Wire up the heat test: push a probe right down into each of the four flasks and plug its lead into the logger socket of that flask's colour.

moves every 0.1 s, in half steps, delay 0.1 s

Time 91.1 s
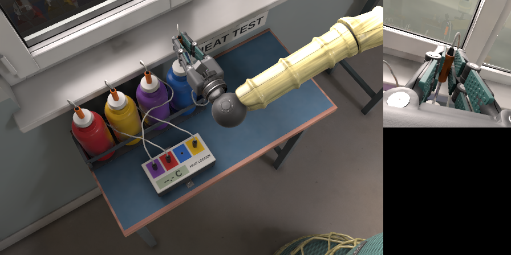C566 R498708400449501586586500551016e633672394

R501534496
R501546498
R498552499
R498554499
R500554500
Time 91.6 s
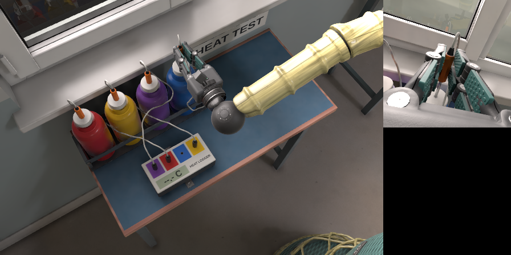C566 R498719400449500586586500551016e630677396

R498558499
R498552501
R498546499
R498532499
R498526499
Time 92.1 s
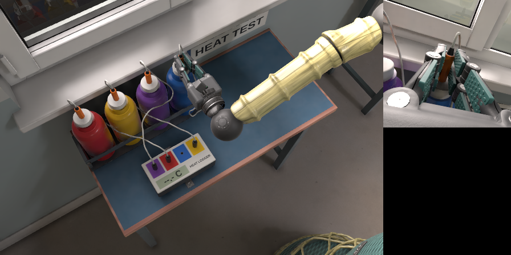C566 R498727400449499586586500551016e628682397

hold
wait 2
R498516499
R498508499497498497513
R498506499
hold
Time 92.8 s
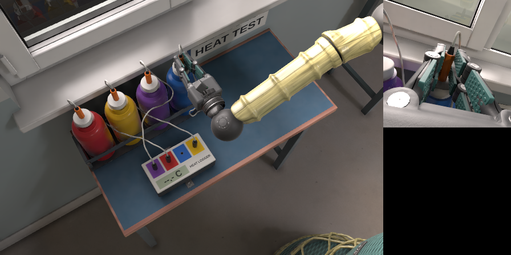C566 R498729400449500586586500551030e628682397

hold
R503494497499500498500
R513494485492498493500
R525492470484494489504
R538496469476486483500
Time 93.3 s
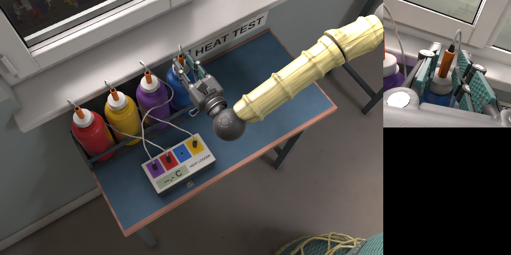C566 R501727396447508584585499553033e632680398

R542504477470478475503
R543510488472474467500
R540512493477472464503
R536516498482470461500
R537518502487468459503
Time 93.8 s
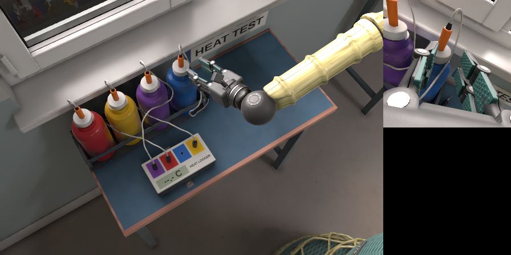C566 R512730393437543565568489573039e655675402

R536518504493466458500
R532518505497466460500
R529518508502466463500
R526520510506462466504
R526520512508460467500
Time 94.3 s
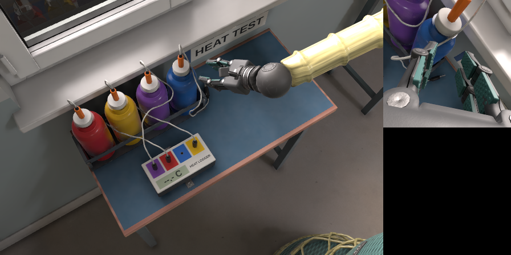C566 R521735395439566544533470590046e668671402

R521520512509458469500
R518522511510456472500
R515524513511456476503
R513524514511454478500
R513524514510452480500
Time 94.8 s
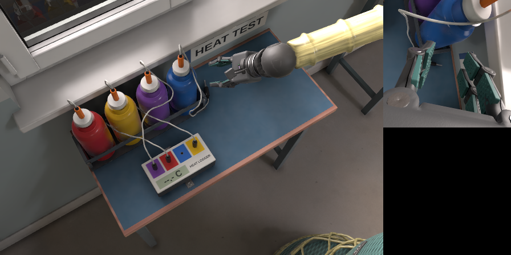C566 R526742398443577527485458590049e675673403

R510524515509452482500
R508524517509452482500
R504526516509452482500e499540518
R501528517509452484500
R501528519506452485500
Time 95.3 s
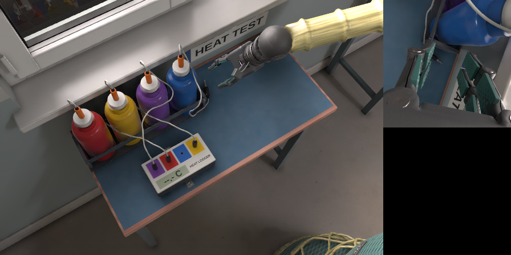C566 R527749403448585508441457568049e676683408

R499528518507450483500
R497528518507450483500
R496530520507452483500
R496530520507452483500
R496530520509450484500
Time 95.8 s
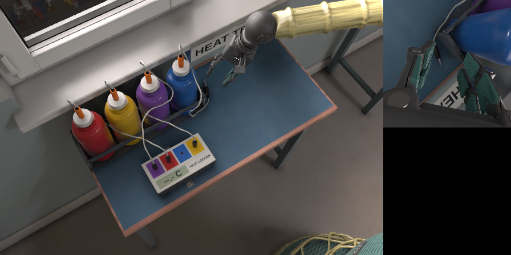C566 R527757409462592492411466530049e668692411

R494532519510452486500
R493532517512452487500
R493534517514452487500
R491536516516452488500
R489538516515454490500
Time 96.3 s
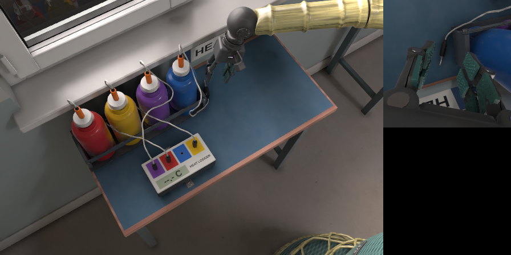C566 R525766414479597489404477483049e657698412

R486536513512460493500
R490528507509470496500
R493520502507480498500
R496510499504490499500
hold
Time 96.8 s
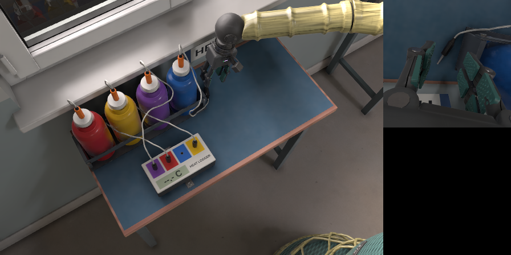C566 R522773416485598492411483457049e650701412

hold
hold
hold
R500500500500500500481
hold
hold
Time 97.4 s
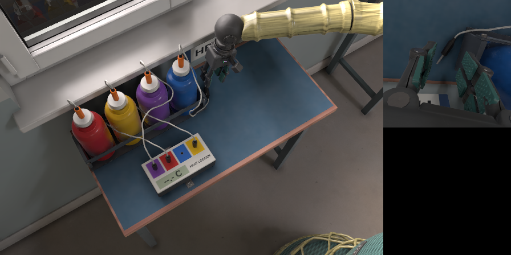C566 R522773416484598492411483457029e651701412

hold
R499502498
R496520491
R496540484
R495560482
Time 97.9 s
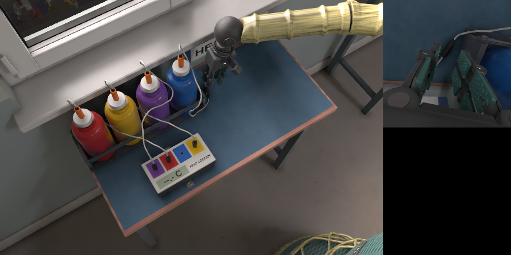C566 R522778414485599492411483457030e650702412

R491566481
R491558487501502498500
R494540492
R497528495
R499522498
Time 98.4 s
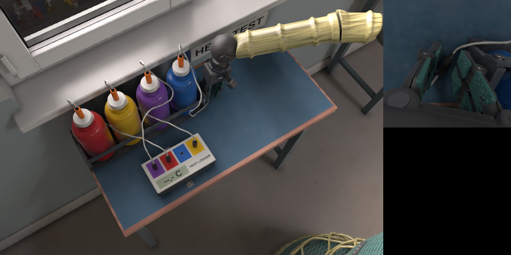C566 R520791411485599493411484458030e646708412

R498512499
R498502499
R499498498499500502470
hold
hold
